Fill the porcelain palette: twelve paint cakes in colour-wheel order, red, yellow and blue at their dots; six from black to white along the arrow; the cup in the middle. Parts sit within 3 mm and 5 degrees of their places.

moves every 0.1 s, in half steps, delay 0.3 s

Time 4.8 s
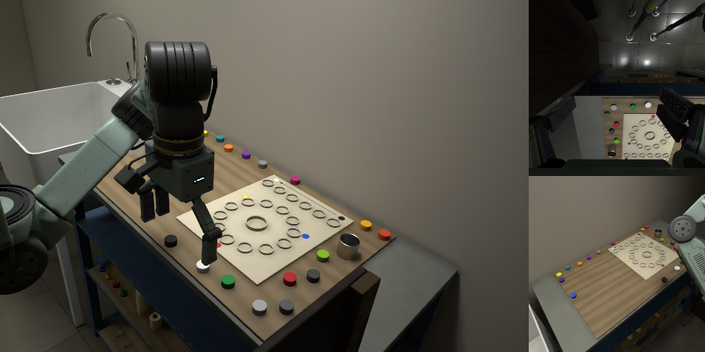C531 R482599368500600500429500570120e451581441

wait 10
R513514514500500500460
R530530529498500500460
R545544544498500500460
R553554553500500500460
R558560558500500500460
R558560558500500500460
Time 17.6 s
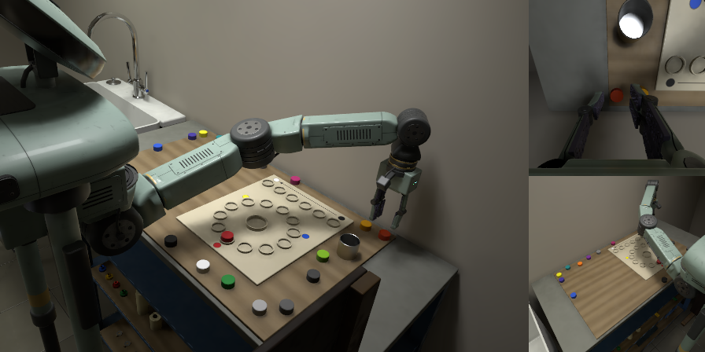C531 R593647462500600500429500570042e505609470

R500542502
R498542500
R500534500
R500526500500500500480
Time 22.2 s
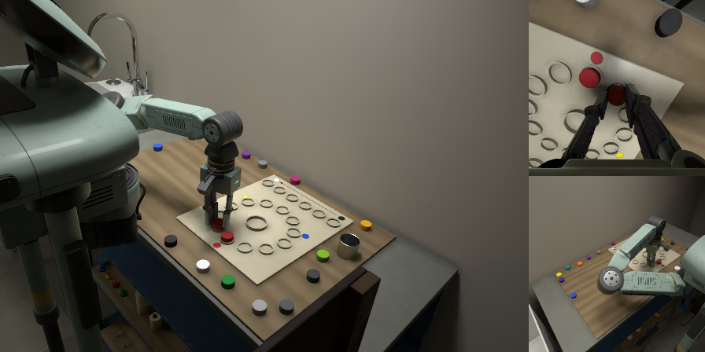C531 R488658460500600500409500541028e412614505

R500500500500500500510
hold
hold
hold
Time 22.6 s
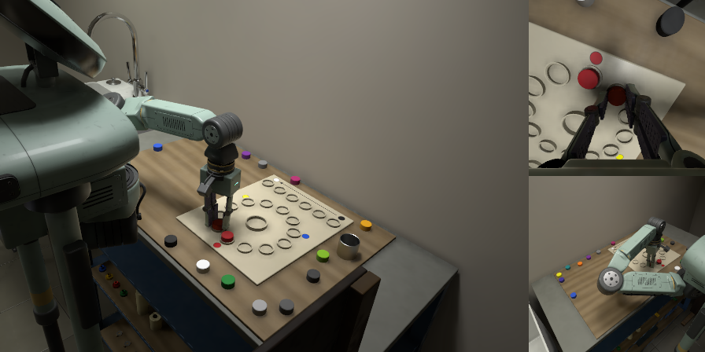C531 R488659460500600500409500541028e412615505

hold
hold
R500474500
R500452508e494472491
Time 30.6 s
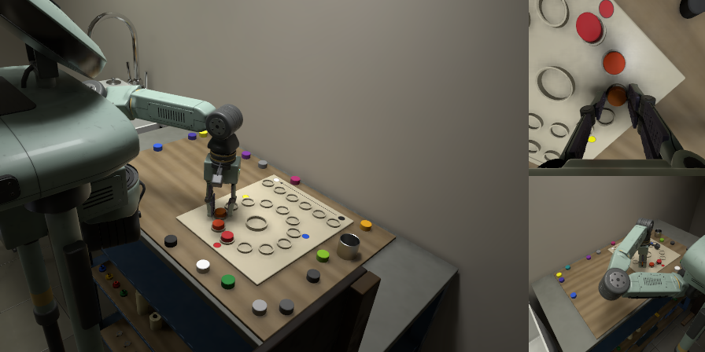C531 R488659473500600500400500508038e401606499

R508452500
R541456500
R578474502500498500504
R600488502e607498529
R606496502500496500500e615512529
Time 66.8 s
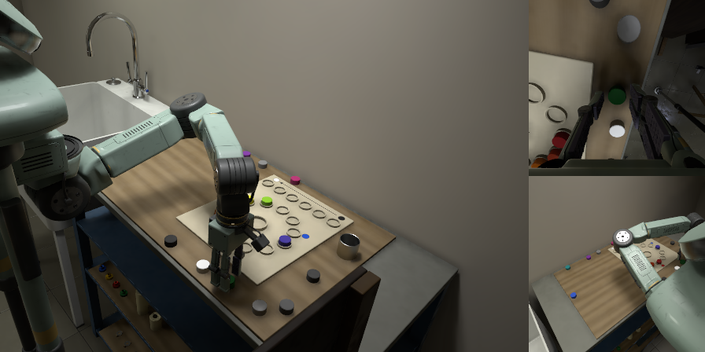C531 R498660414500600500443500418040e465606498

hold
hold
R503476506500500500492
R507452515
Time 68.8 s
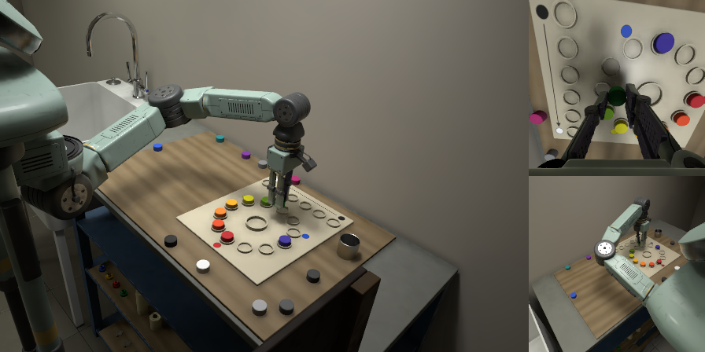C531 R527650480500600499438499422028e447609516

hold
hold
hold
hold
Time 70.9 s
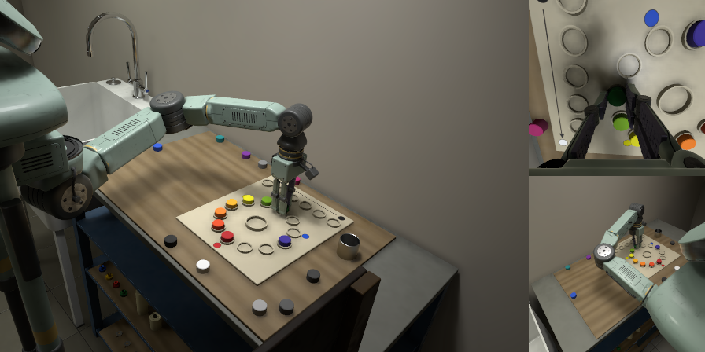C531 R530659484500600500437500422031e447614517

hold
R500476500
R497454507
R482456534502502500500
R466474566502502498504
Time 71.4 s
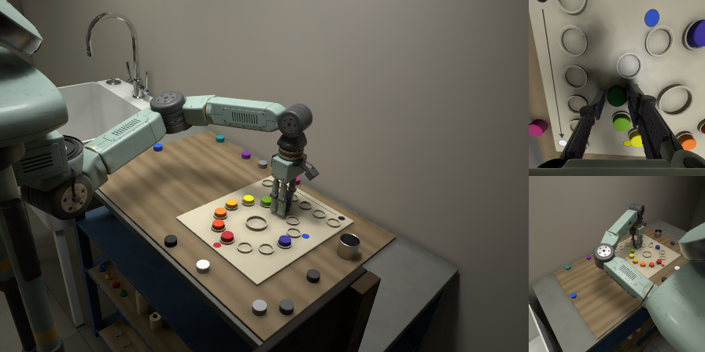C531 R530659484500600500437500422038e447614517

R455488584
R452496590500502500500
R452500592502502500500
R452500592502502500500
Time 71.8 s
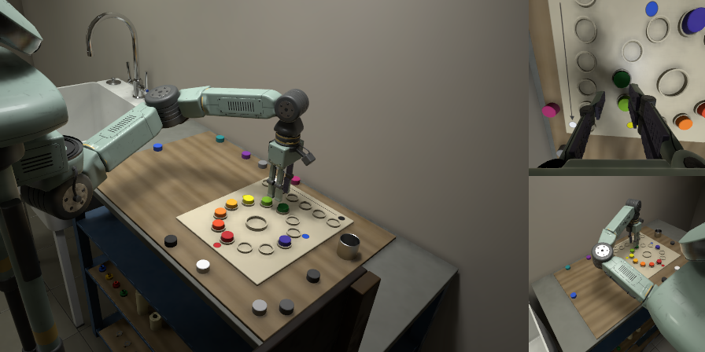C531 R526651491501600501436501423039e442610519

R450500593502502500500
R452500590502502500500e438488516
R452500590502502500500e439482511
R452500590502502500500
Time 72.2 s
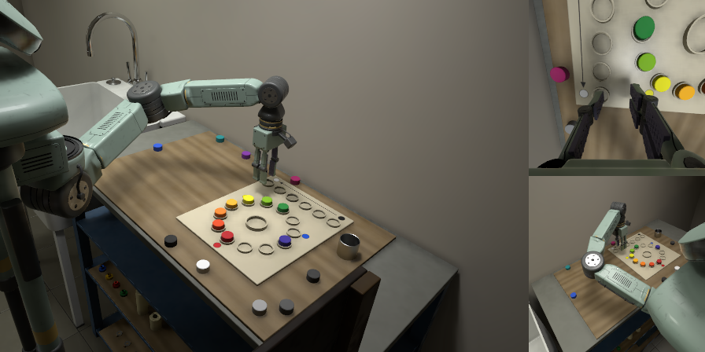C531 R515651511501600501435502424042e428611526

R450500593502502500500
R452500590502502500500
R450500593502502500500
R452500590502502500500
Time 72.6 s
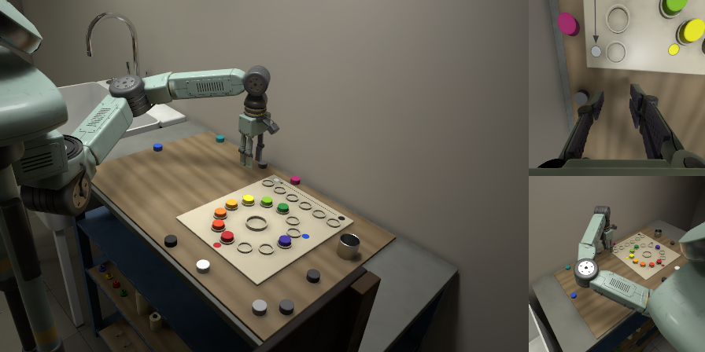C531 R504651531502600502434503425042e415610529

R452500590502502500500
R450502593502502498500
R452502592502502498500
R452502592502502500500
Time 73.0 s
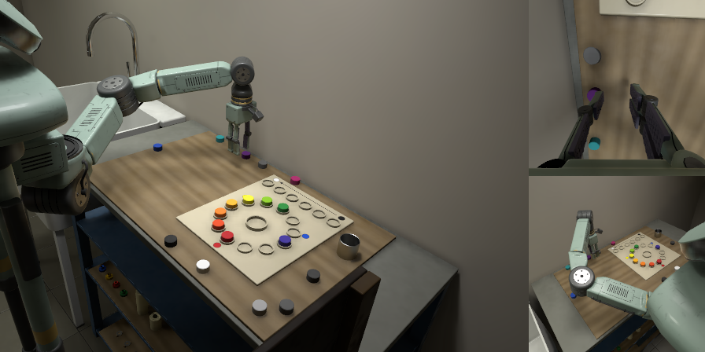C531 R494651551503600503433504426042e406611531

R454506588502502500500
R455512584504502499500
R464514568
R474514548502502500500
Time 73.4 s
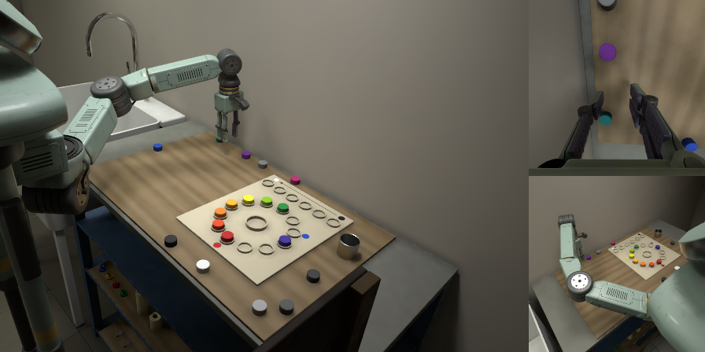C531 R483651572504600503431505427042e402613532

R488510525
hold
hold
R500498500
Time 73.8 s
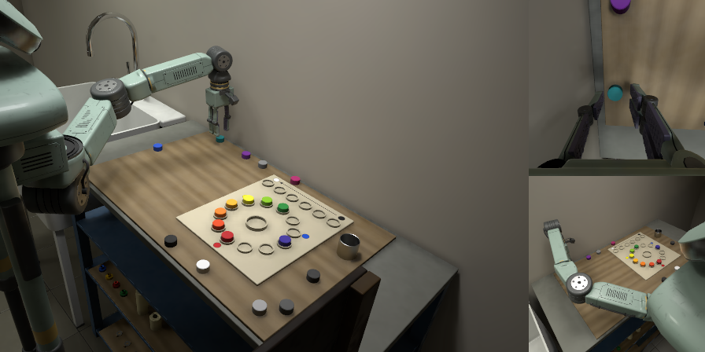C531 R475653587505600504430506429042e401615532

R500502500
R502516500
R504530501
R504530501
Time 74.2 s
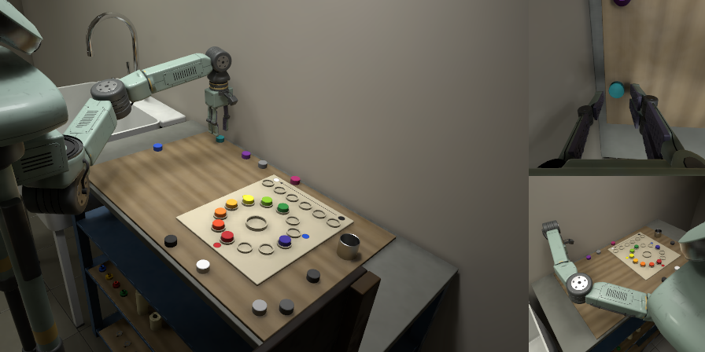C531 R474654588504600504430506429042e401615532

R502522500500500500480
R500514500
R500508500
hold
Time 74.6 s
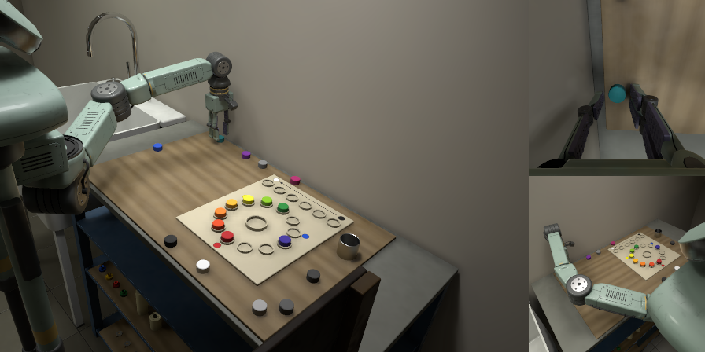C531 R475659588504600504430506429042e401617533

hold
hold
hold
hold
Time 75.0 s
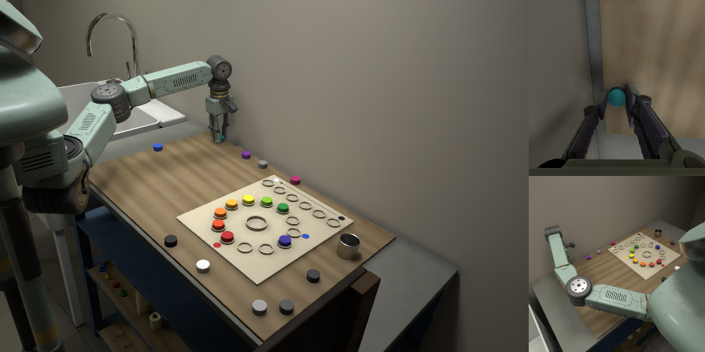C531 R475661588504600504430506429029e400618533

R504478497500500500492
R508454488498500502500
R519444462498502502500
R535448436500504502500
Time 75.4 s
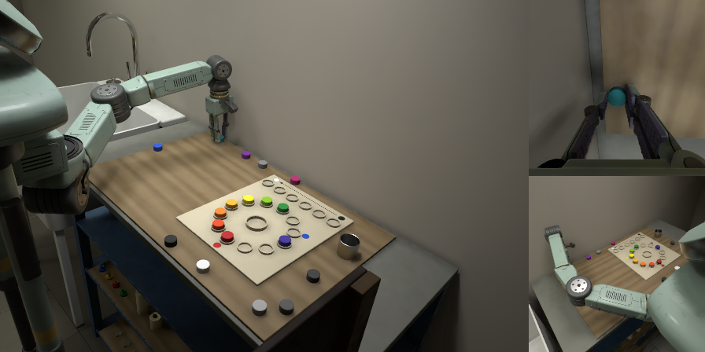C531 R475661588504600504430506429028e400618533

R542466419500506502500
R546484412498506500500
R548496410496506501500
R552498407496506501500
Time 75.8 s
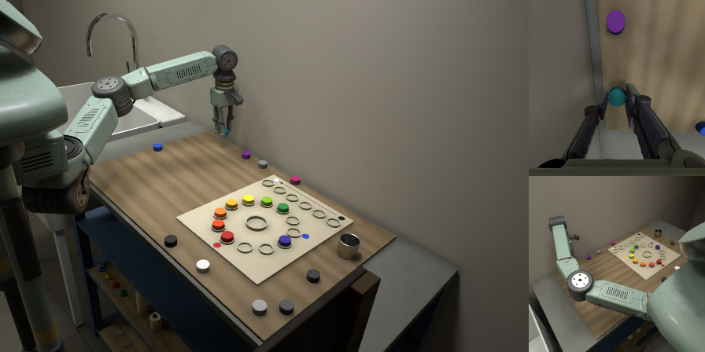C531 R481649578503600505429505430028e403612532

R550500407498506500500
R548500408498506500500
R550500407498506500500
R550500407498506500500
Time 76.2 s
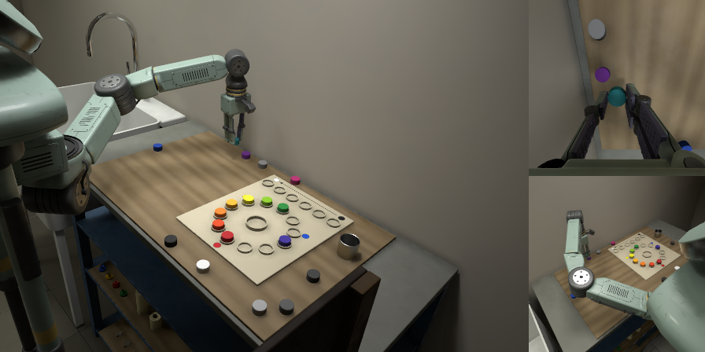C531 R491648558503600503426504433028e405611531

R548500410498506500500
R550500407498506500500
R550500407498506502500
R548500408498506502500
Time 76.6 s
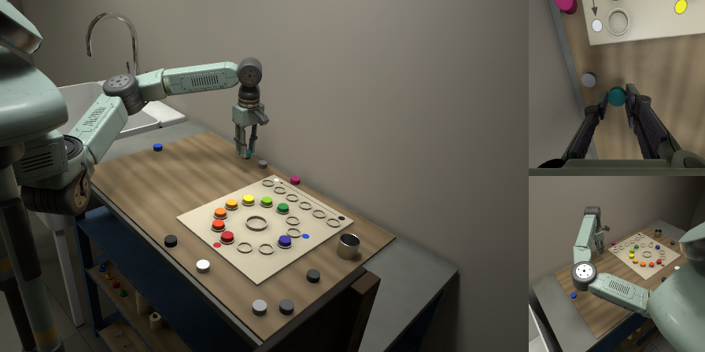C531 R502648538502600502423503437028e412609530

R548498408498506500500
R550498407500506500500
R548500410500506500500
R548502410498506500500
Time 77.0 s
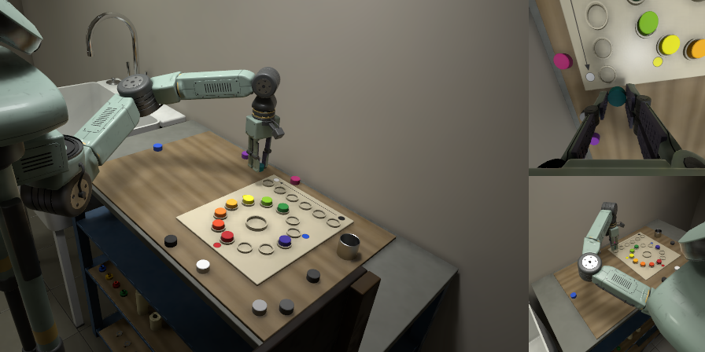C531 R513648517501600502420502440028e423608527

R550500407498506500500
R550500407498506500500
R548506408498506500500
R546512412498506500500
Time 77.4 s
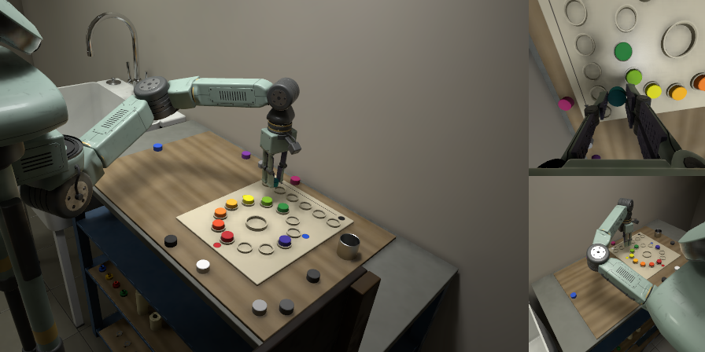C531 R523648497500600501417501444028e436606521

R538516430500506500500
R527514450
R514508475498502498500
hold
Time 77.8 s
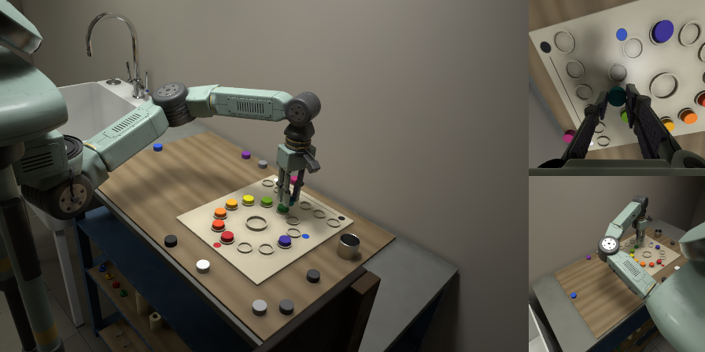C531 R534650478499600500415500448028e450606512

hold
hold
hold
hold
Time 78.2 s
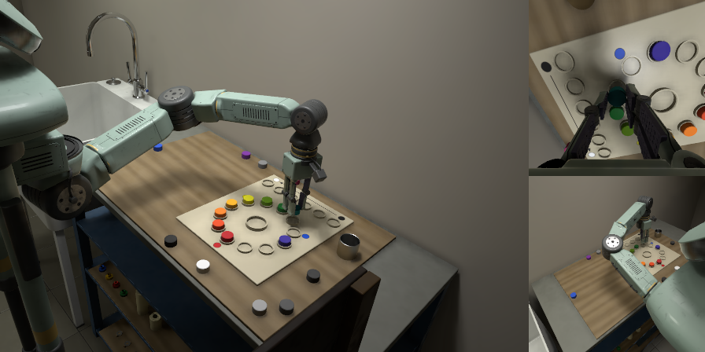C531 R536652473500600500414500449028e455607509

hold
R500500502
hold
hold
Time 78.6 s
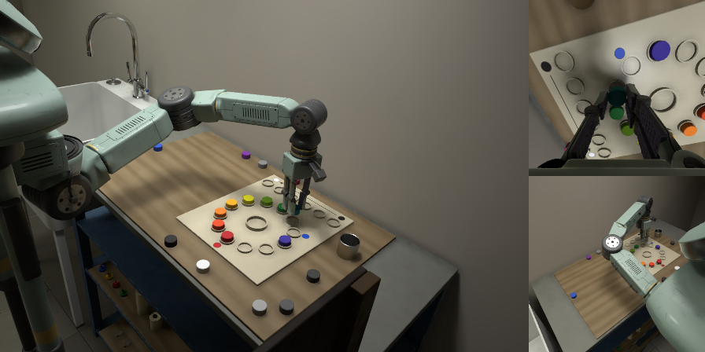C531 R536652473500600500414500449028e455607509

hold
R498516498504500497500
R497530496505500495500
R499532496505500495500e498516509
R502524498505500495500
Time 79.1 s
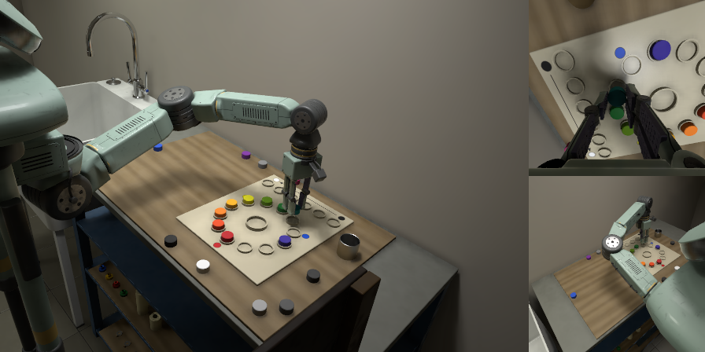C531 R536652473500600500414500449028e454607509

R500516500
R500510500
hold
R500502500
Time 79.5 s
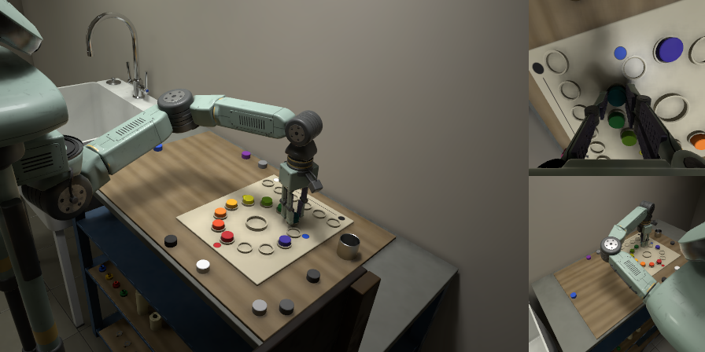C531 R536658473504600504414505449028e454610511

hold
hold
R500502500500500500510
hold
hold
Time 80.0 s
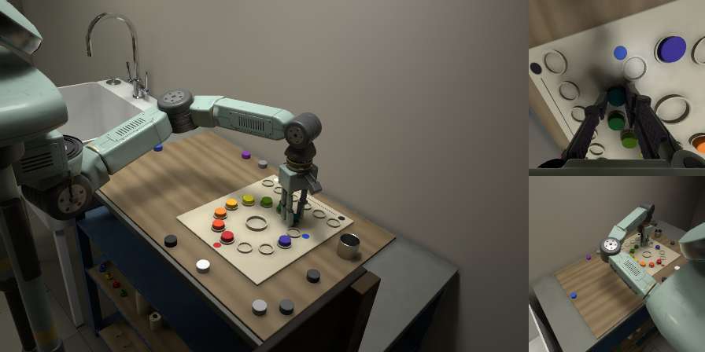C531 R536659473504600504414506449028e453610511

R500500500
hold
hold
R500474500
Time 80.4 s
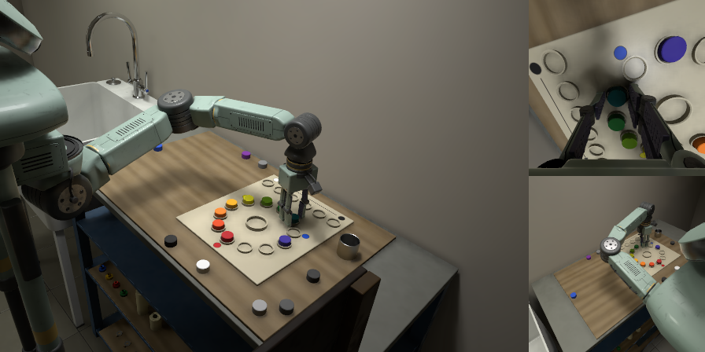C531 R536659473504600504414506449038e453610511

R495452505
R470456524500502500500
R440476548500504500504
R424488563498506500500
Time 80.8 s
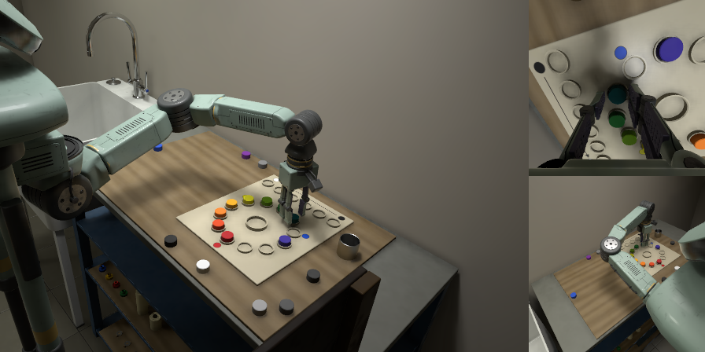C531 R536656473504600504414506449039e453609511

R419496566498506502500
R419500566
R418500564500504502500
R417500565498506502500
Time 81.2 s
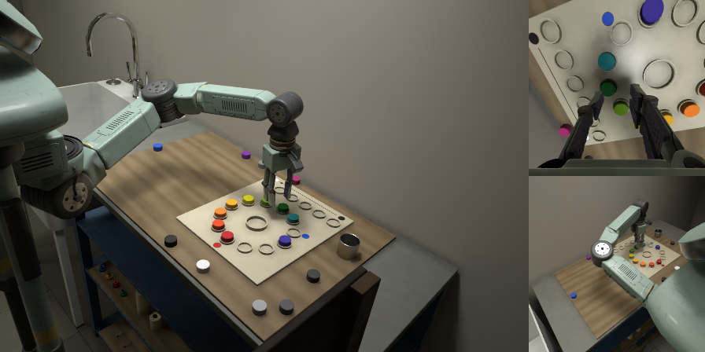C531 R523650483504600504413506452042e442606518

R417500567498506502500
R417502568498506502500
R417502567500506502500
R417500567500506502500e406502510
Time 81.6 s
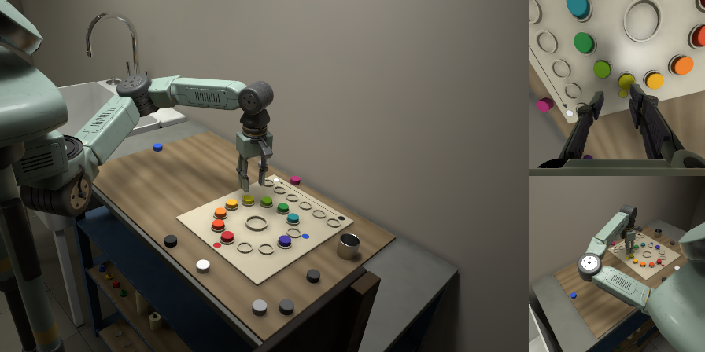C531 R505650498504600503411505455043e422608527

R419500566498506502500e404488500
R417500567499504504500
R417500567501504504500
R419500566500506502500e417512491
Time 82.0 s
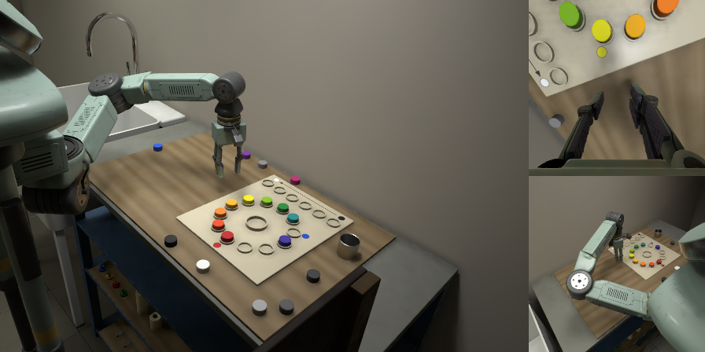C531 R487651512503600503409504459043e402610531

R419500566498506502500e415490479
R417500567498506502500e420488476
R419498566500506502500e427504479
R419500566e431510478
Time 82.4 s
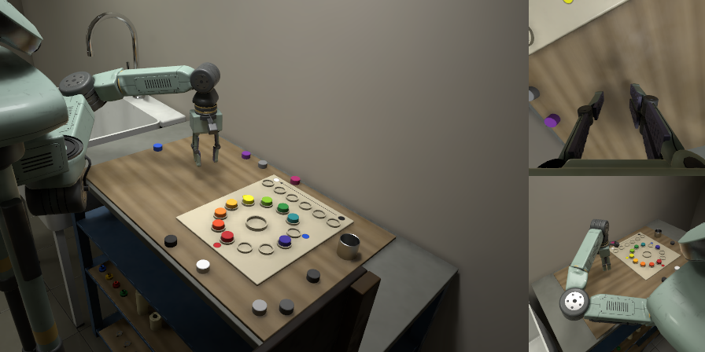C531 R469651527502600502407503463043e382611530

R420500564500504502500e437488469
R417500567498506502500e441486468
R419500566500506502500
R419508566500506502500
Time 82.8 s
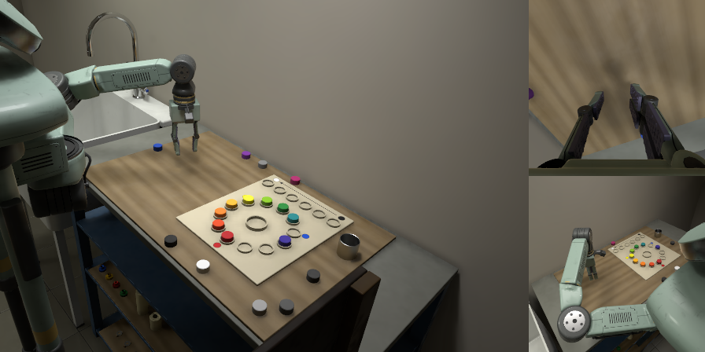C531 R451651541501600501406502466042e365611525

R424514561500506502500
R438514548e470500481
R456514535500504502500e482480481
R479508518e492480487
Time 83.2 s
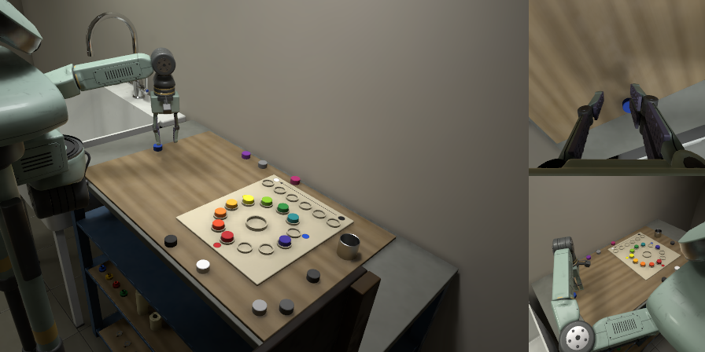C531 R433652555501600500404501471042e353611519

R495502505500500500500
R500500500
hold
hold
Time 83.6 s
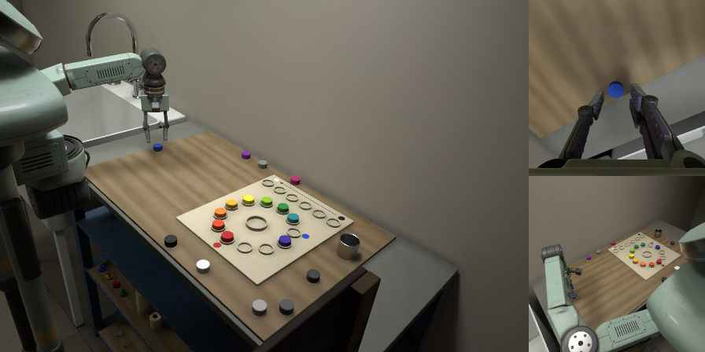C531 R425654562500600500404500473043e349610515

hold
hold
hold
R504516499
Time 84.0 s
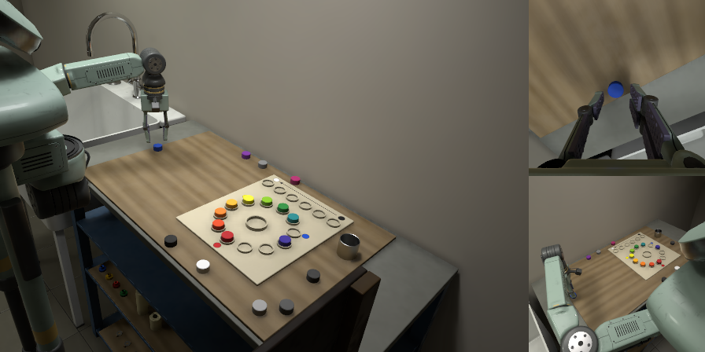C531 R425654562500600500404500473043e349610515

R506530499
R504530499
R502524500500500500480
R500516500
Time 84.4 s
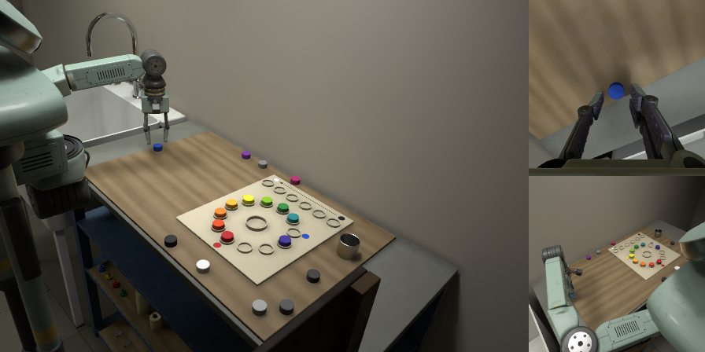C531 R425656561500600500404500473043e349610516

R500508500
hold
hold
hold
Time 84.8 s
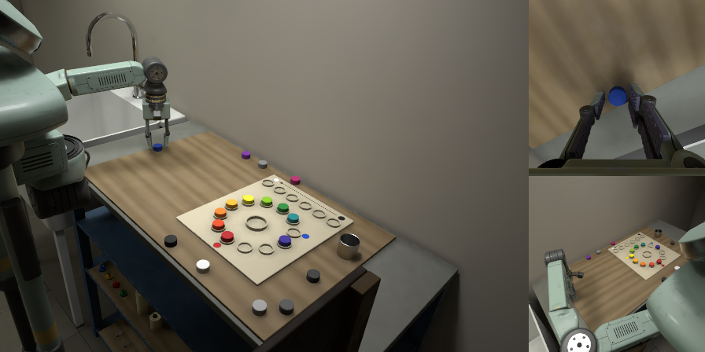C531 R426661561500600500404500473035e348613516

hold
R500500500500500500491
hold
hold
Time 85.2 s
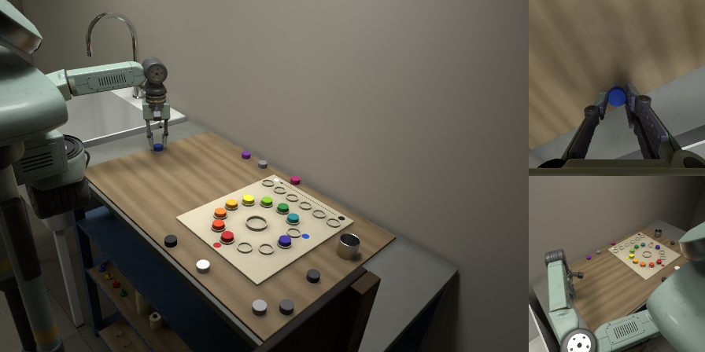C531 R426661561500600500404500473028e348613516

hold
R504476497
R510452490
R533442469500502500500
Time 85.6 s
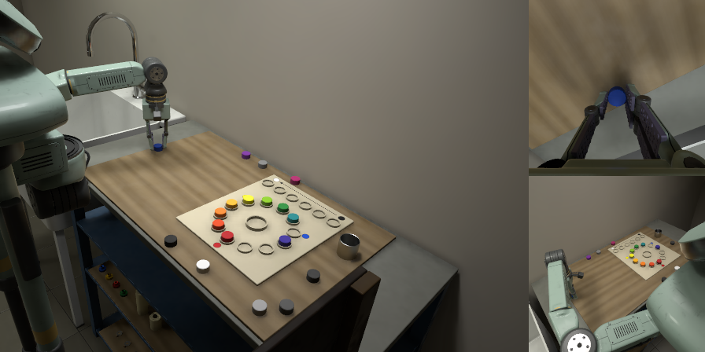C531 R426661561500600500404500473028e348613516

R557450448500504500500
R573470433500504500500
R580486426500504500500
R582496426498506500500
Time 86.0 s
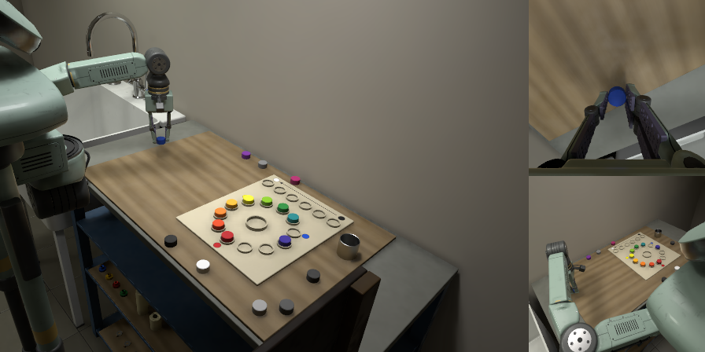C531 R431651557500600500403500474028e351609516

R582498426498506500500
R580500426500506498500e556480516
R581500424500506498500e562478515
R580500426500506500500e570486517
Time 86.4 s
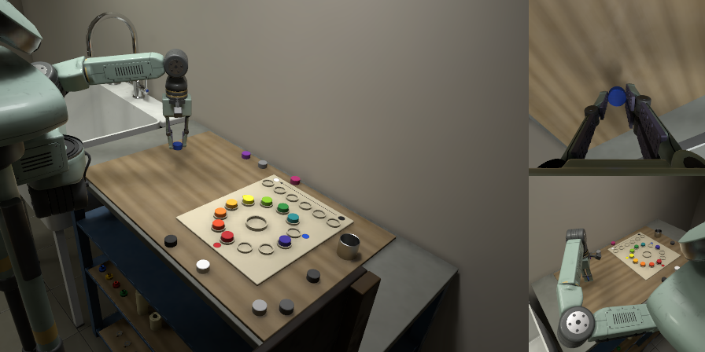C531 R448648541499600500403499478028e360603520

R580500428498506498500e579514528
R584500425498506498500e586516526
R584500425500504498500
R582500426500504500500
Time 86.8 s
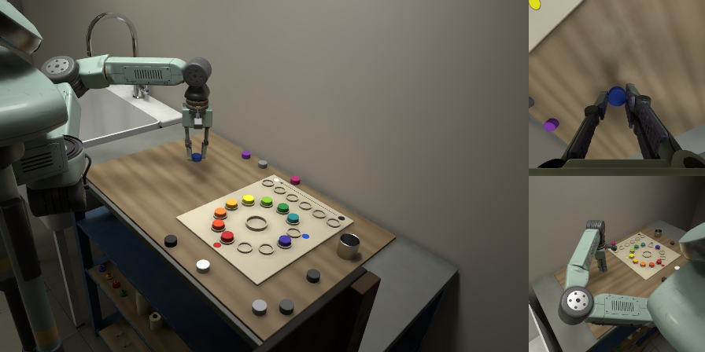C531 R466648525499600501402499482028e374599523

R581500424500506500500
R580500426500506498500e598514504
R580500428500506498500e600520500
R582502428500506498500e599506487
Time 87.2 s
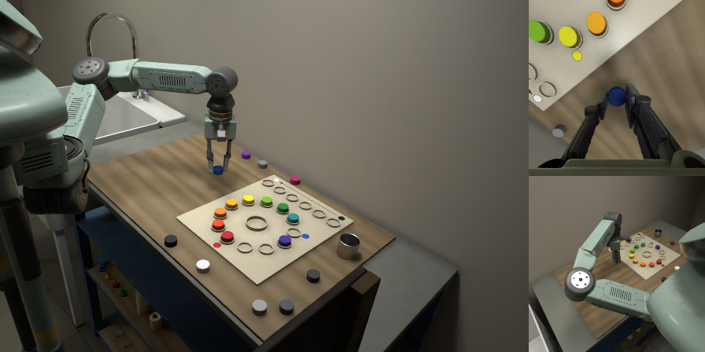C531 R484648508499600500401499486028e394599527

R582500426500506500500
R580500426500506498500
R580500426500506498500
R582500426500504498500
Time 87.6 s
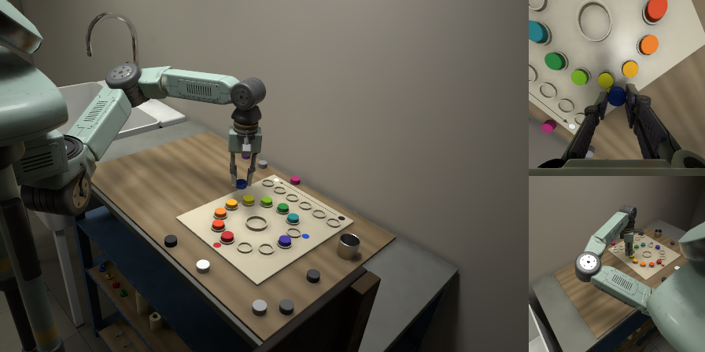C531 R502648492499600500400499490028e416601526

R583500423500504498500
R582506426500506498500
R578512430500506498500
R563516445500506498500
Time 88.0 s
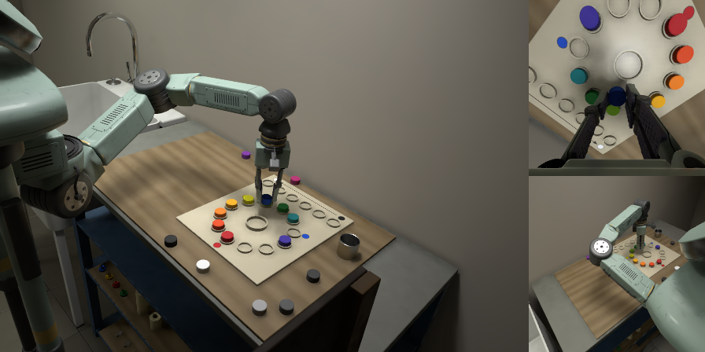C531 R519648476499600500400499494028e437600518

R544514461
R523508481500502498500
hold
hold
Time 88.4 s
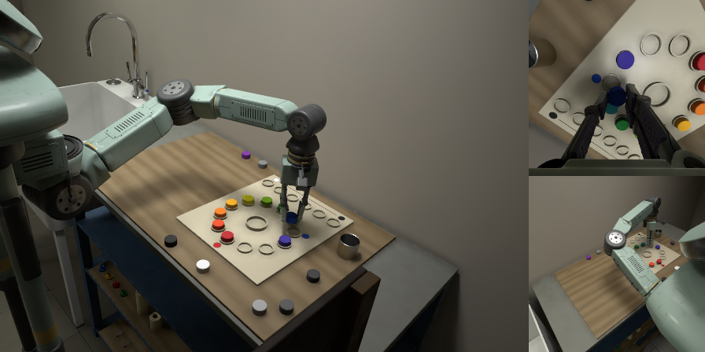C531 R534651462499600500400499498028e455602506

hold
R500504500
R500516498
R500528498
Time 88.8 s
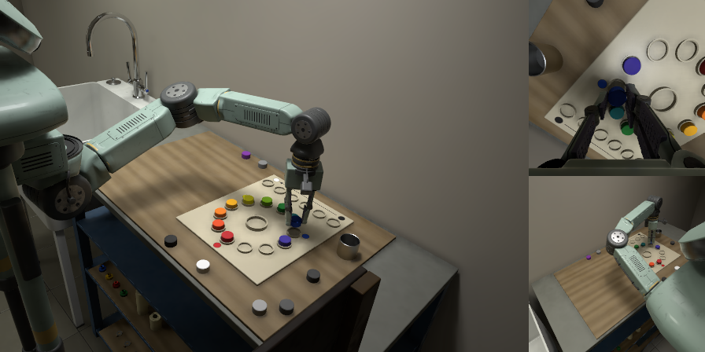C531 R536652460500600500400500499028e458602504

R500528500
R500522500
R500516500
R500512500
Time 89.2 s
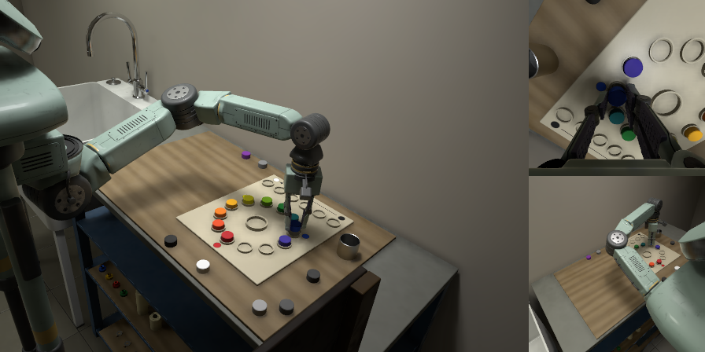C531 R536656460500600500400500499028e458604504

hold
R500502500
hold
hold
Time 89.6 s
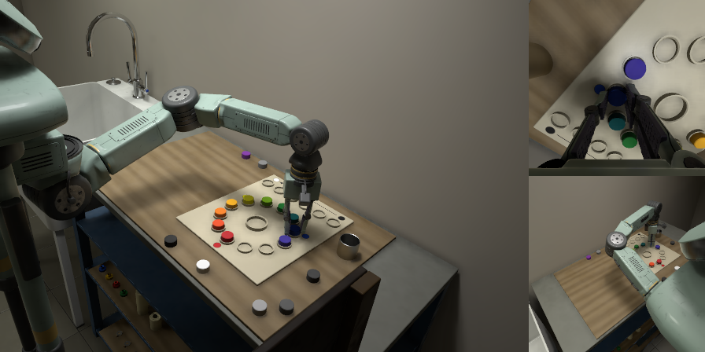C531 R536659460500600500400500499028e458606505

R500502500500500500510
hold
R500500500
hold
hold
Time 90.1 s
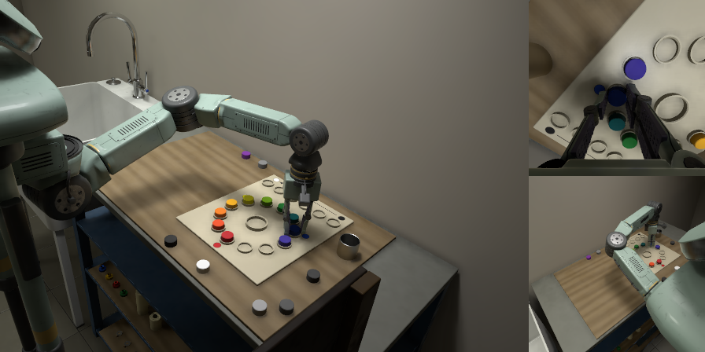C531 R536659460500600500400500499033e458606505

hold
R500476500
R497454507
R487456537500494500500
